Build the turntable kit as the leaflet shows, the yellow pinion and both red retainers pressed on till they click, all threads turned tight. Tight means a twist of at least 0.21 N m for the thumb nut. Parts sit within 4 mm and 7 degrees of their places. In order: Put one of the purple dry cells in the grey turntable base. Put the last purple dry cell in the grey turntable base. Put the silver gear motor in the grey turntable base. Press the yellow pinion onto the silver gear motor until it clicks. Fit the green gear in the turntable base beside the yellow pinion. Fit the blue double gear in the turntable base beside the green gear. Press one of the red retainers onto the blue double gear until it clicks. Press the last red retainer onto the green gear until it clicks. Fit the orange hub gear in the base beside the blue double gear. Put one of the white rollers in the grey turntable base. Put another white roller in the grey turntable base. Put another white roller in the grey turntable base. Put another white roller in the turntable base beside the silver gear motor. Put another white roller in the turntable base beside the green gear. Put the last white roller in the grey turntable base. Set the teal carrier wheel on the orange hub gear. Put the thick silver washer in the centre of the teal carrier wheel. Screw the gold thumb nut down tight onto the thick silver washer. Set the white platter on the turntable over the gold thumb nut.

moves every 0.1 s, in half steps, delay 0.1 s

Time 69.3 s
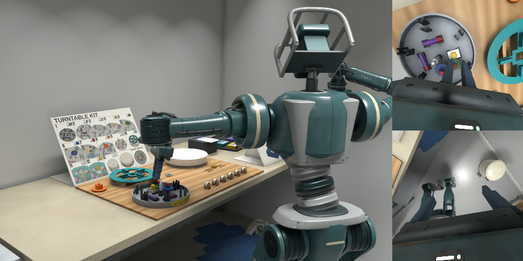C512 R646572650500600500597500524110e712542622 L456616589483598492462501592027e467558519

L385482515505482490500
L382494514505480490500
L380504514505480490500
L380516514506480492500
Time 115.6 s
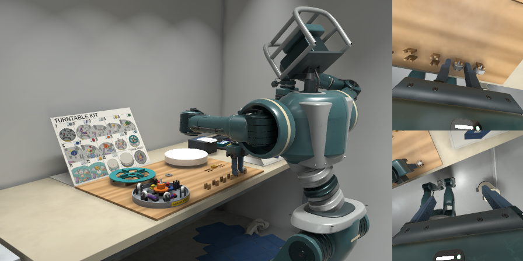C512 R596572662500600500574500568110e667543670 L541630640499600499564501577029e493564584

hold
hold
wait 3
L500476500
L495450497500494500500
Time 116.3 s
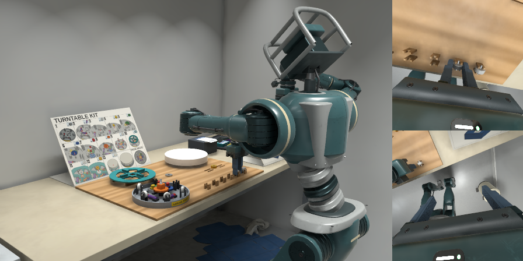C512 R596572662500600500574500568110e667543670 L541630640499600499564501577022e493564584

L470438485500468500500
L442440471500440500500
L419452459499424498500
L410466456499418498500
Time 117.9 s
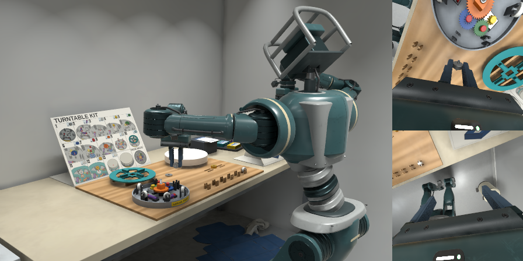C512 R596572662500600500574500568110e667543670 L473613604500600499401500510022e467555528

L425526464500434500500
L445528474501452502500
L470518487499474503500
hold
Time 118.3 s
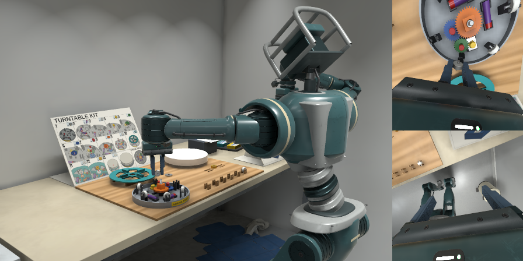C512 R596572662500600500574500568110e667543670 L459618597501600500405500469022e467557523

L500502500500500500500
hold
hold
L502502499
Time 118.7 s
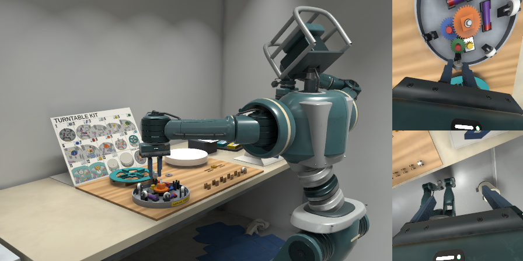C512 R596572662500600500574500568110e667543670 L458619597500600499406500465022e467558523

L503506501
L503512501
L500514500
hold
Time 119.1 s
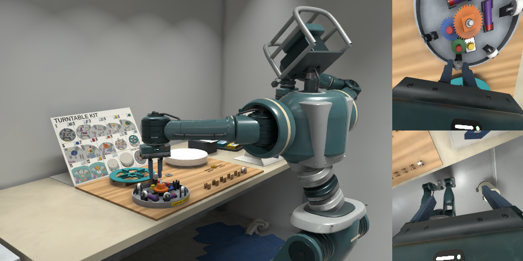C512 R596572662500600500574500568110e667543670 L458621597500600499406500465022e467558523

L500502500
hold
hold
L500510500
L500518500
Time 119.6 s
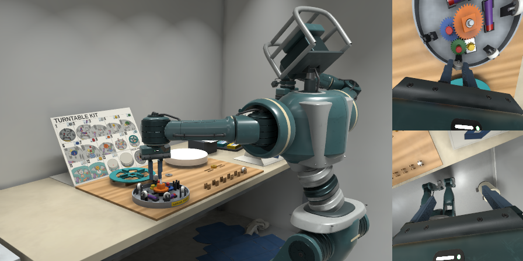C512 R596572662500600500573500568110e667543670 L458622597500600499406500465022e467559523

L500518500
L500510500
L500504500
L500502500500502500510
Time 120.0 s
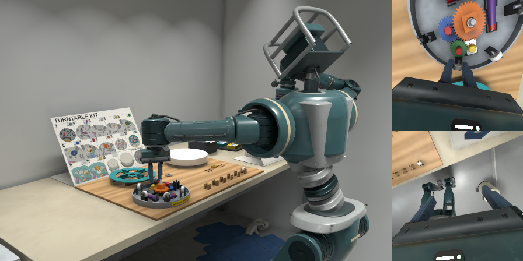C512 R596572662500600500574500568110e667543670 L458625597500600499406500465022e467560523

L500500500500502500507
L500500500500500500500
hold
L500496500
L501476502
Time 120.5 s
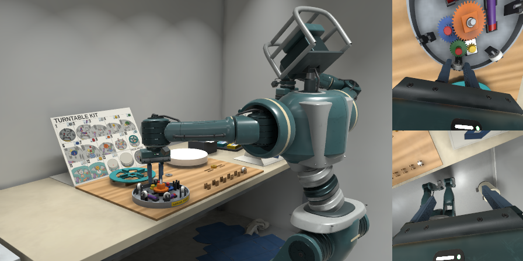C512 R596572662500600500574500568110e667543670 L458625597500600499406500466029e467560523

L508452504500498500506
L536442520500492500500e501474515
L567442537500488500500e501470534
L592454549500486500500
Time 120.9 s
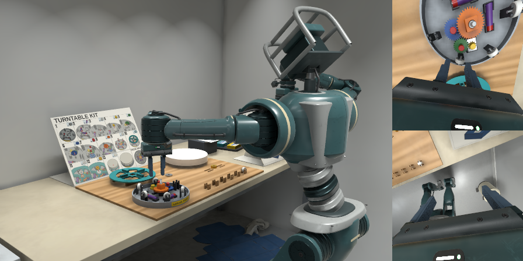C512 R596571662500600500574500568110e667543670 L463615600500600500407500462035e467555526

L602468554500484500500
L608480559499482498500
L608486559499482498500
L608492559500484500500
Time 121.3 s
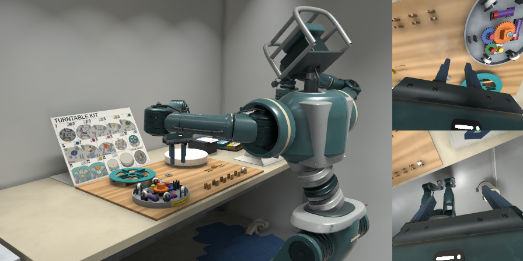C512 R596572662500600500574500568110e667543670 L485608612500600499413500451035e469553541

L608496559500484500500
L609500561500482500500e535488592
L608504559500482500500
L608508559502484499500
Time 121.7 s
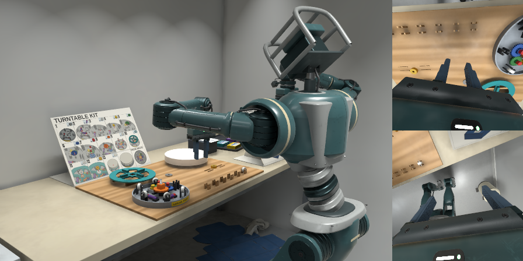C512 R596572662500600500573500568110e667543670 L508608625499600499419499441035e476551561

L608514559501484497500
L606520560502482499500
L604526558500482500500
L601536555500484500500
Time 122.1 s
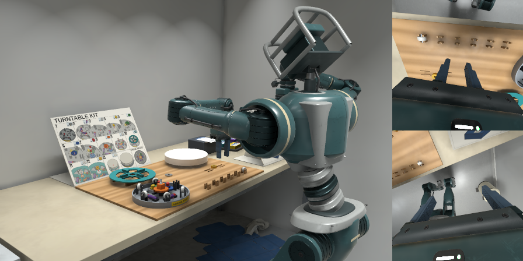C512 R596572662500600500574500568110e667543670 L531611638499600499428499431035e489553580

L595546551502486499500
L572548539502488499500
L546546525502492499500
L521528512
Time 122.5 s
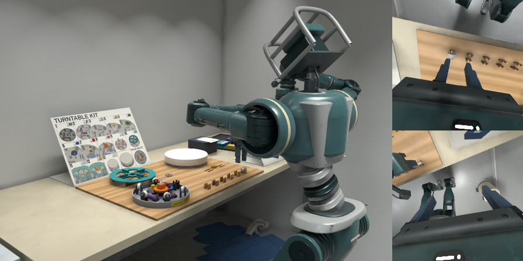C512 R596572662500600500574500568110e667543670 L548621648499600499435499424035e502558591

hold
L498500501500500500500
hold
L500500500
